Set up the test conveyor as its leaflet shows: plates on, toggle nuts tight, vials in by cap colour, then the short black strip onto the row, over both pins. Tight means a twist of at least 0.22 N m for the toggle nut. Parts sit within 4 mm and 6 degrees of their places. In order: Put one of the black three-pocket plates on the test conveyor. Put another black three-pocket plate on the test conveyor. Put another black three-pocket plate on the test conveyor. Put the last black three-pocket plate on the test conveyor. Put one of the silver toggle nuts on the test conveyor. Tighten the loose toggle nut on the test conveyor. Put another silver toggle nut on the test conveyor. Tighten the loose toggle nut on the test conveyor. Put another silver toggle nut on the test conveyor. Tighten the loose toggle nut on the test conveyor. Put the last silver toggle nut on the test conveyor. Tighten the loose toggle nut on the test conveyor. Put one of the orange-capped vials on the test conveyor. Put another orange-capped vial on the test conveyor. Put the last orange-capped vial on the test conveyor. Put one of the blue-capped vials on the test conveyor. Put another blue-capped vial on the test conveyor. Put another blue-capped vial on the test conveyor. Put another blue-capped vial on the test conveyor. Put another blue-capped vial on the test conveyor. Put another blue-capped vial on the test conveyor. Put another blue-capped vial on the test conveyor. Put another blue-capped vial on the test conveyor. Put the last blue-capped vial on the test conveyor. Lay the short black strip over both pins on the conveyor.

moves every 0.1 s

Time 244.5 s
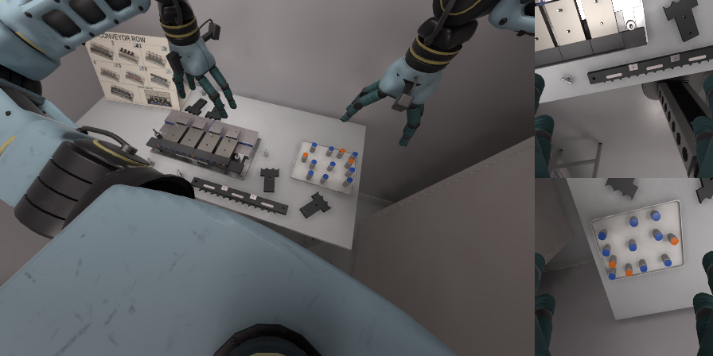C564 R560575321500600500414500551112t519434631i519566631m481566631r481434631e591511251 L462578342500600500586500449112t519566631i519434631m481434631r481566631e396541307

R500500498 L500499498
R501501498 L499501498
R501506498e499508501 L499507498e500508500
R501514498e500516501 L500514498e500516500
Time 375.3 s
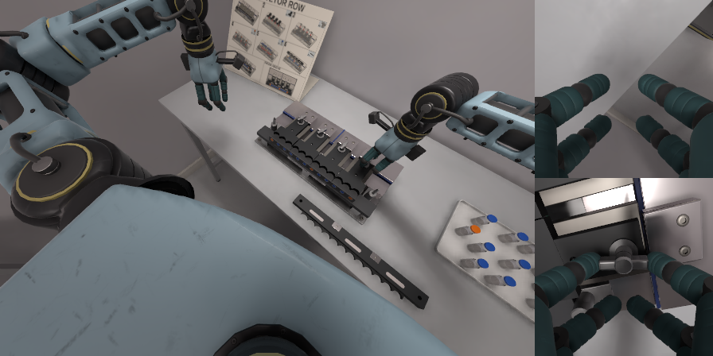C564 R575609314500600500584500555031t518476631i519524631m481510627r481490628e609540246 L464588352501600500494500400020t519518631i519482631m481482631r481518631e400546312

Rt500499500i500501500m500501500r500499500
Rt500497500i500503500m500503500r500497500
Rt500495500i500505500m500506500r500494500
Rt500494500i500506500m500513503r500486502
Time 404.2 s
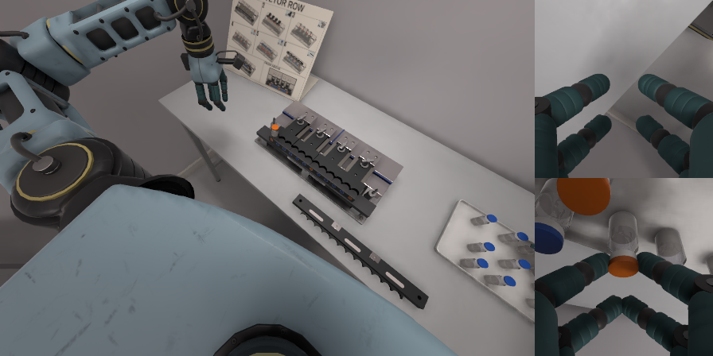C564 R680621263511588546403500522015t518484630i519515631m481504627r481493627e619548190 L464588352500600500494500400020t519518631i519482631m481482631r481518631e399546313

R499484500
R498468500
R489453504500498500500
R477448508500496500500
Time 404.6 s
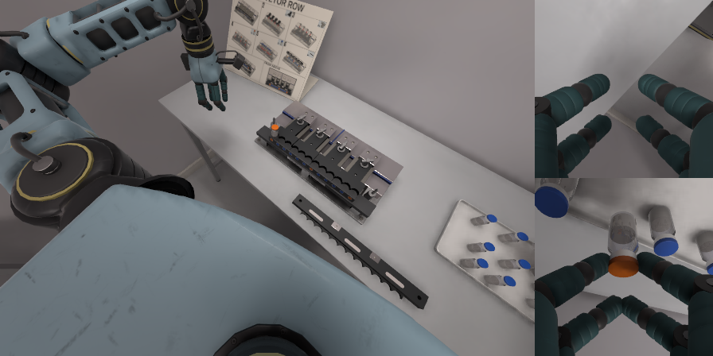C564 R678610264510588546402500521015t518484630i519515631m481504627r481493627e618547187 L464588352500600500494500400020t519518631i519482631m481482631r481518631e399546313

R458458516500492501500
R441472523500488501500
R430484527500485501500
R426488529500484500500
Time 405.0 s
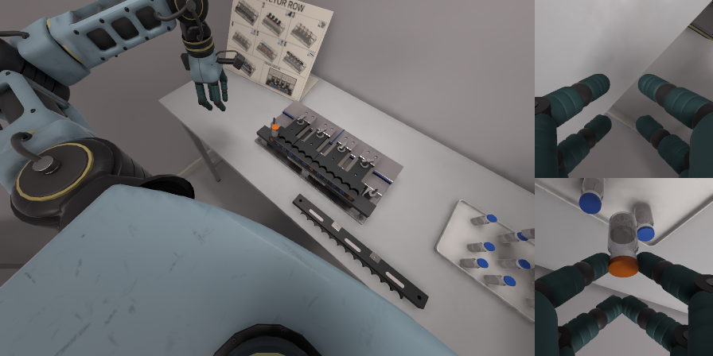C564 R659601272504588547400500508015t518484630i519515631m481504627r481493627e616547181 L464588352500600500494500400020t519518631i519482631m481482631r481518631e399546313

R425489529500484500500
R424489529500484501500
R424490529500484501500
R424490529500484501500e505491515 Le500501500
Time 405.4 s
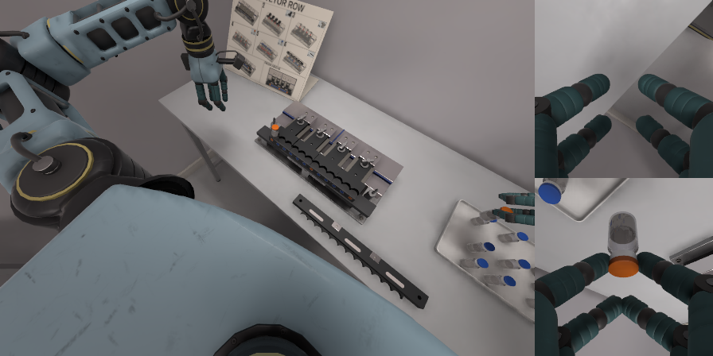C564 R633597282496588547401501490015t518484630i519515631m481504627r481493627e616546181 L464588352500600500494500400020t519518631i519482631m481482631r481518631e399546313

R424491528500484501500
R424490528500484501500
R424490528500484501500
R424490529500484501500e508483537
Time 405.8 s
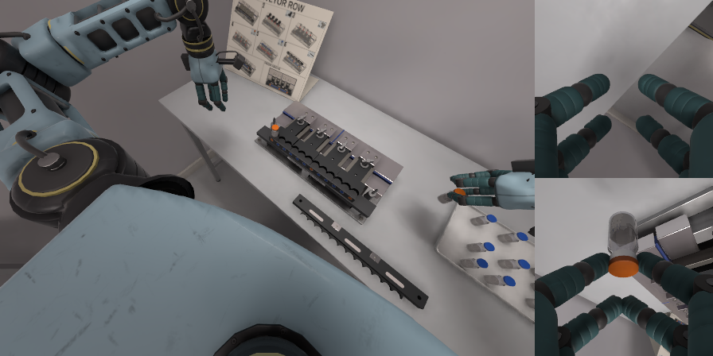C564 R607594292488589545404501472015t518484630i519515631m481504627r481493627e619542189 L464589352500600500494500400020t519518631i519482631m481482631r481518631e399546313

R424490529500484501500e506480544
R424490528500484501500e503478549
R424490528501484501500e499478554
R424491528501484501500
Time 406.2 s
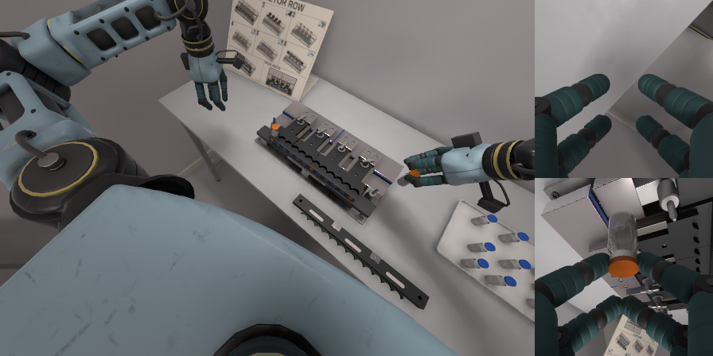C564 R582590302480589542411501455015t518484630i519515631m481504627r481493627e620535205 L464588352500600500494500400020t519518631i519482631m481482631r481518631e400546312

R424497529501484501500
R424504528500484501500
R424509528500484502500
R425512528500484502500e474495566
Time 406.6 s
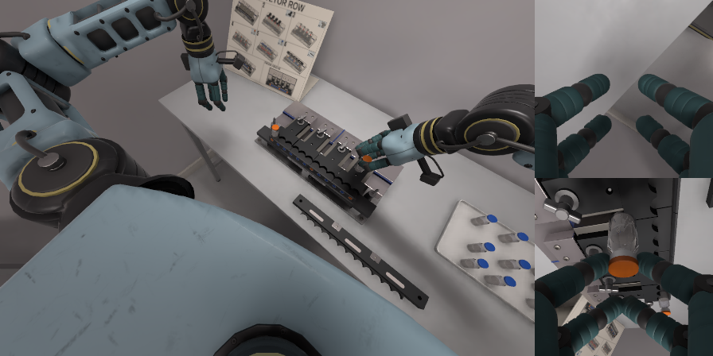C564 R556592312472589537421500439015t518484630i519515631m481504627r481493627e616530228 L464588352500600500494500400020t519518631i519482631m481482631r481518631e400546312

R427512527501485501500e470500563
R433513524501486501500e468503556
R451516517501490501500
R470519509501494501500
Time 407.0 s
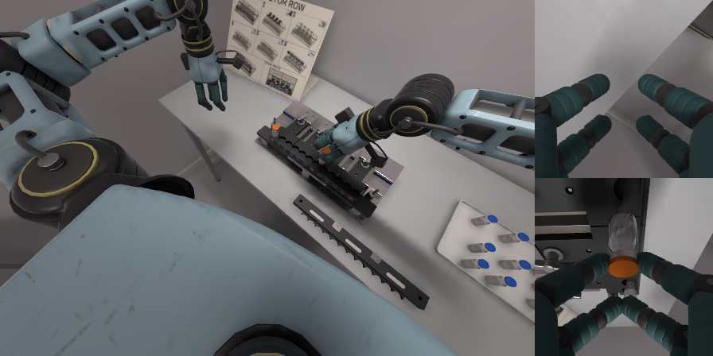C564 R535597320467589532431500428015t518484630i519515631m481504627r481493627e606530247 L464588352500600500494500400020t519518631i519482631m481482631r481518631e400546312

R487515503
R495509499
hold
hold
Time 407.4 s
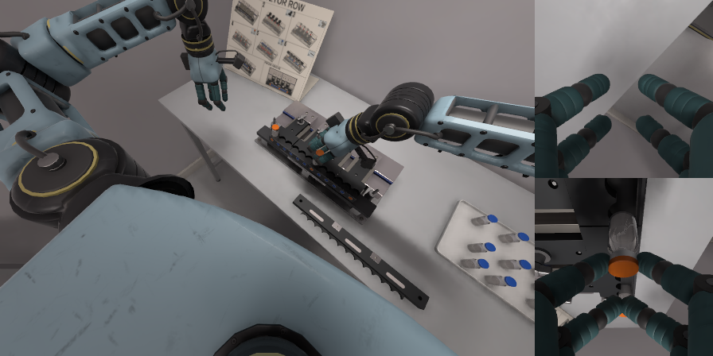C564 R533600321466588532432500427015t518484630i519515631m481504627r481493627e604532250 L464588352500600500494500400020t519518631i519482631m481482631r481518631e400546312

hold
hold
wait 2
R502500498
hold
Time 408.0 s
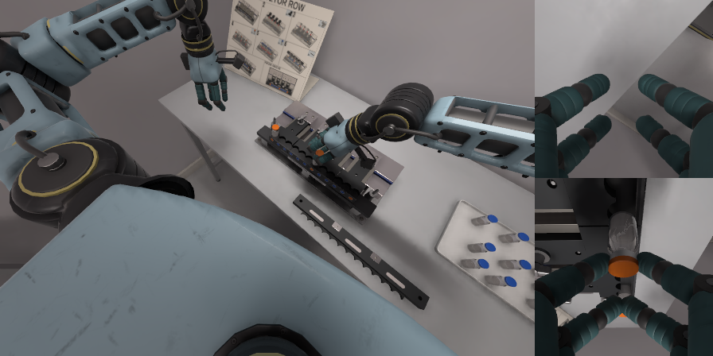C564 R533600321466588532432500427015t518484630i519515631m481504627r481493627e604532250 L464588352501600500494500400020t519518631i519482631m481482631r481518631e400546312

hold
hold
hold
R501501498500500501500
R501503497499500502500
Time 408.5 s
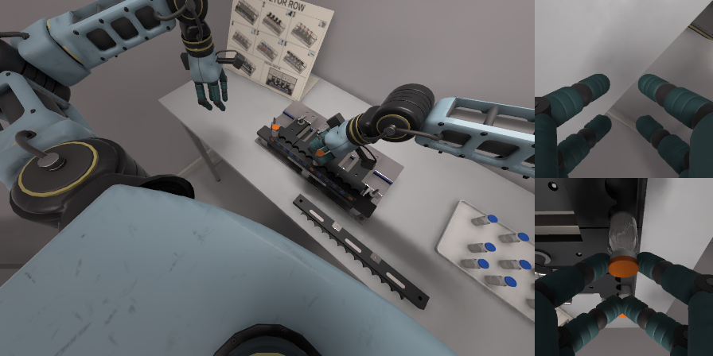C564 R533600320465588532432500427015t518484630i519515631m481504627r481493627e604532250 L464588352501600500494500400020t519518631i519482631m481482631r481518631e400546312

R501505497
R500506498
R500506499
R500506499
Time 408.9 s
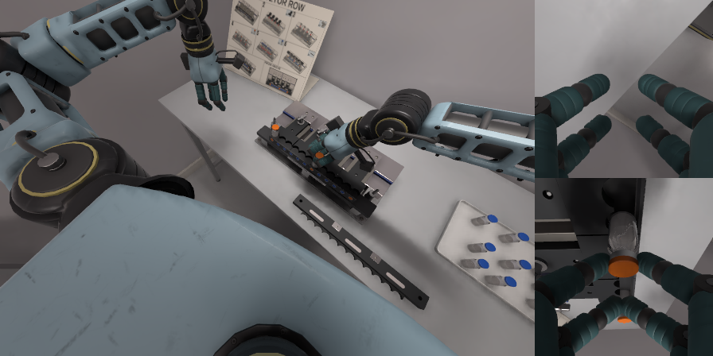C564 R533603320464588531432498427015t518484630i519515631m481504627r481493627e605534250 L464588352501600500494500400020t519518631i519482631m481482631r481518631e400546312

R500505499
R500505498
R500505498
R500506498
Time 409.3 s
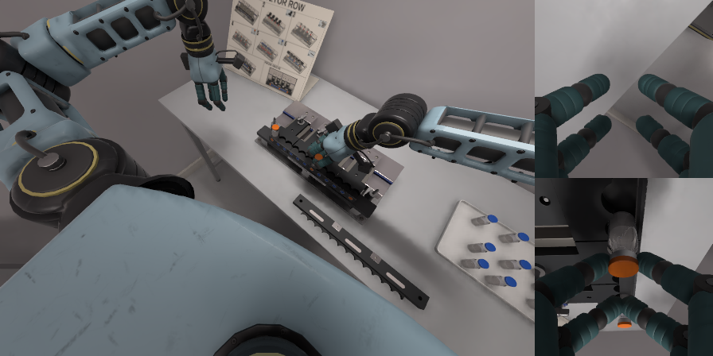C564 R533605320464588531432498427015t518484630i519515631m481504627r481493627e604535250 L464588352501600500494500400020t519518631i519482631m481482631r481518631e400546312

hold
hold
hold
Rt500508497i500484493m500493497r500507497
Rt500503499i500494498m500498499r500502499
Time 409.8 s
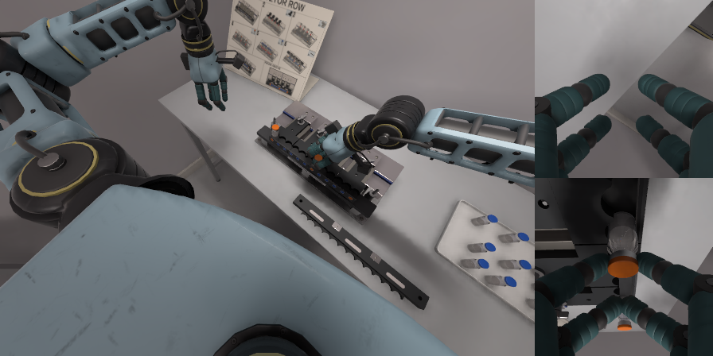C564 R533605320464588531432498427016t518484630i519515631m481505627r481493627e604535250 L464588352501600500494500400020t519518631i519482631m481482631r481518631e400546312

Rt500499500i500501500m500501500r500499500
Rt500497500i500504500m500503500r500497500
Rt500496500i500505500m500505500r500495500
Rt500493500i500507500m500513502r500490502
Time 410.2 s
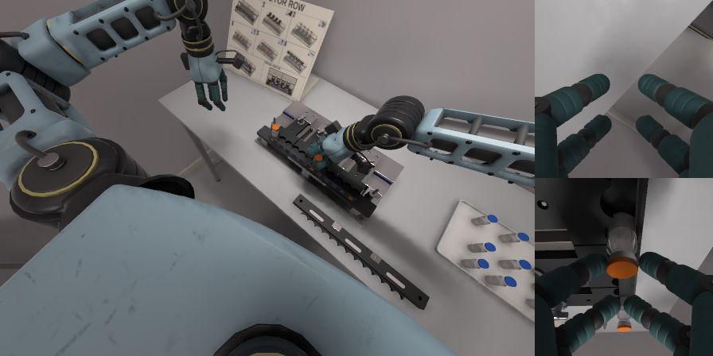C564 R533606320464588531432498427024t518480630i519520631m481509627r481488628e604535250 L464588352501600500494500400020t519518631i519482631m481482631r481518631e400546312

Rt500496501i500505500m500514503r500489503
Rm500512503r500491503
R501497498t500501501
R505487496501501499500t500501500r500497501
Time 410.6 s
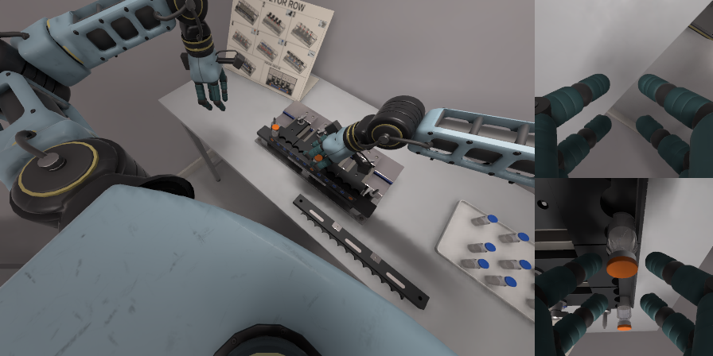C564 R533605320464588531432498427030t518477631i519524631m481522631r481479631e605535250 L464588352501600500494500400020t519518631i519482631m481482631r481518631e400546312

R512477492501504499500
R532478482501512499500
R551487470501519499500i500499500r500499500
R565497462500524499500m500501500e530492440
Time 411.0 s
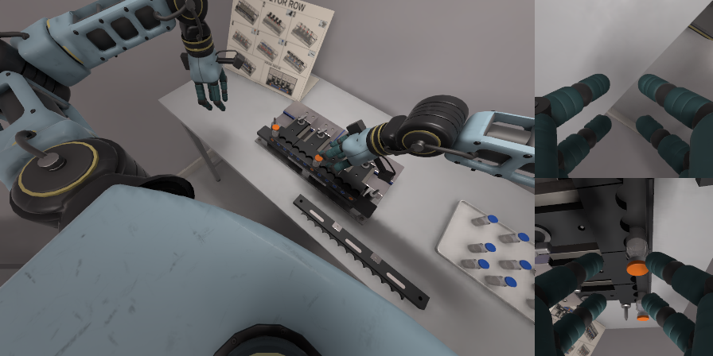C564 R546599314471588538421500438030t518477631i519523631m481522631r481478631e610531241 L464588352501600500494500400020t519518631i519482631m481482631r481518631e400546312

R570502459500525500500e528498433
R571504459499526500500
R571505459499526500500
R571506459499527500500
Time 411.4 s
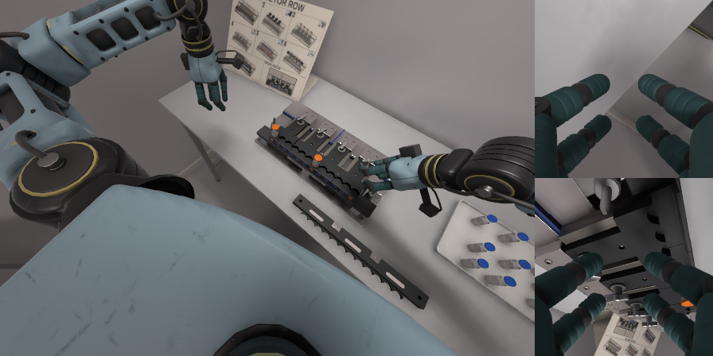C564 R570600301483588545406500465029t518477631i519523631m481523631r481477631e619532217 L464588352501600500494500400020t519518631i519482631m481482631r481518631e399546312

R571506459499527500500
R571507459499527499500
R571508459499527499500
R571510459499527499500
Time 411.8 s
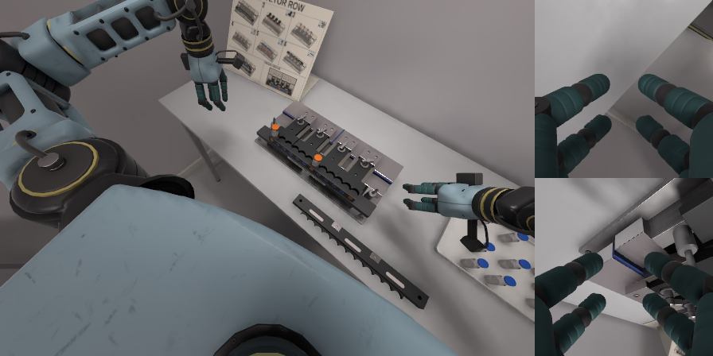C564 R595603287497588548400499496029t518477631i519523631m481523631r481477631e619542191 L464588352501600500494500400020t519518631i519482631m481482631r481518631e399546313

R571511459499527499500
R572511460499527499500
R572511460499527499500
R572511459499527500500
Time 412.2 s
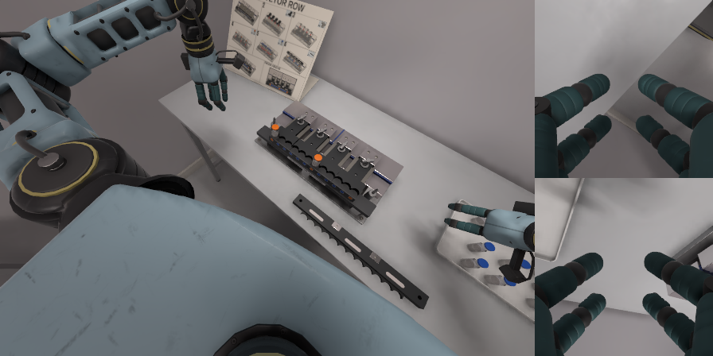C564 R620606274512588546404499527029t518477631i519523631m481523631r481477631e613550174 L464588352501600500494500400020t519518631i519482631m481482631r481518631e400546313

R571510459499527499500
R571510459499527499500e487511483
R571510459499527499500e491508489
R572510460499527499500e495506494
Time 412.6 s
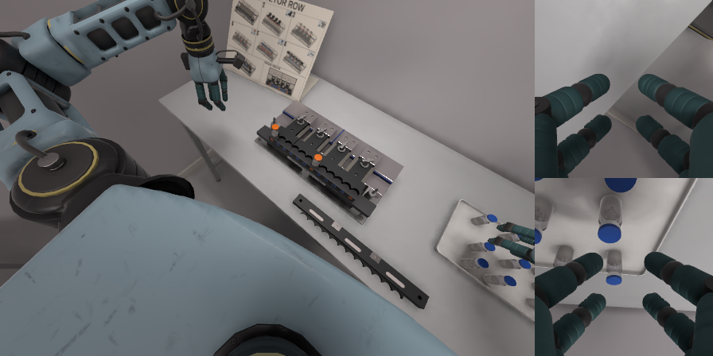C564 R645610261525588540417499556029t518477631i519523631m481523631r481477631e608554167 L464588352501600500494500400020t519518631i519482631m481482631r481518631e400546313

R572511460499527499500e499501499
R570510461499527499500e503499504
R566509462499526499500
R555507468499521499500
